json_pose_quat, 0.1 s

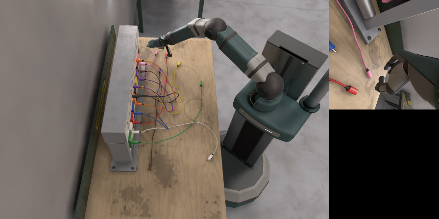R -10 -736 71, -48 -27 -84, 54 -84 -4, 13, tips 18 27 106, 17 67 108, 7 43 74. Base. Camera 906 157 1340, -40 -36 -84, -67 74 0
{"arm": {"position": [-0.010, -0.736, 0.071], "rotation": [0.063, 0.918, 0.277, -0.278], "gripper": 0.013, "thumb": [0.018, 0.027, 0.106], "index": [0.017, 0.067, 0.108], "middle": [0.007, 0.043, 0.074]}, "base": [0.000, 0.000, 0.000]}

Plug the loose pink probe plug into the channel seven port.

{"arm": {"position": [-0.014, -0.748, 0.056], "rotation": [0.073, 0.925, 0.256, -0.272], "gripper": 0.014, "thumb": [0.018, 0.026, 0.106]}, "base": [0.000, 0.000, 0.001]}
